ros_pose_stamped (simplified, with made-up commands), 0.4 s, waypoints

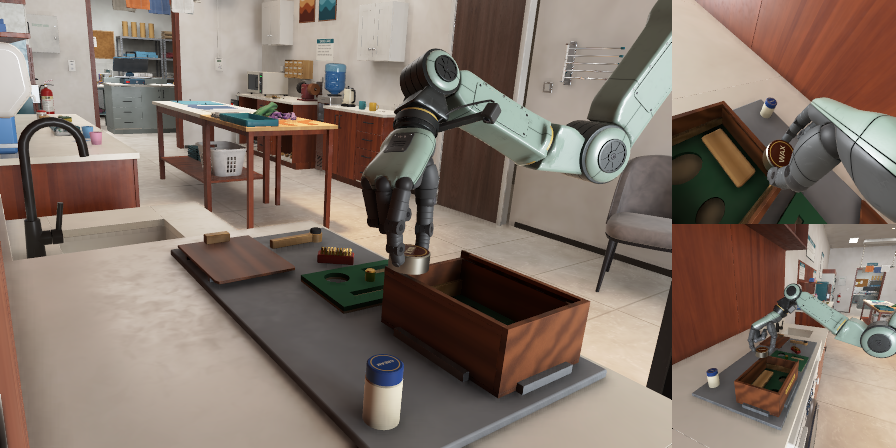R 669 214 142, -9 13 -99, 70 71 2, 31, tips 20 21 149, 19 90 150, 9 53 76, -14 51 68. Base. Camera 886 868 371, -16 -95 -28, -99 16 4
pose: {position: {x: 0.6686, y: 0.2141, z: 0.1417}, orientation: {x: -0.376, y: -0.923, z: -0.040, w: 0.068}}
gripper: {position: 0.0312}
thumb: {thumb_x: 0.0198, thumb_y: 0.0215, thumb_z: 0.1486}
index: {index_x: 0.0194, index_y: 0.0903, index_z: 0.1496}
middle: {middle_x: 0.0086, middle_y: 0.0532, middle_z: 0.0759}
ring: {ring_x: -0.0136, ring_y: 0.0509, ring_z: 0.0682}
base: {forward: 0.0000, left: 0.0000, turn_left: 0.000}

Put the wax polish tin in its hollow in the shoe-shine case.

pose: {position: {x: 0.5572, y: 0.2604, z: 0.1407}, orientation: {x: -0.160, y: -0.984, z: -0.023, w: 0.080}}
gripper: {position: 0.0162}
thumb: {thumb_x: 0.0205, thumb_y: 0.0345, thumb_z: 0.1468}
index: {index_x: 0.0208, index_y: 0.0773, index_z: 0.1477}
middle: {middle_x: 0.0086, middle_y: 0.0532, middle_z: 0.0758}
ring: {ring_x: -0.0136, ring_y: 0.0509, ring_z: 0.0681}
base: {forward: -0.0001, left: 0.0000, turn_left: 0.000}
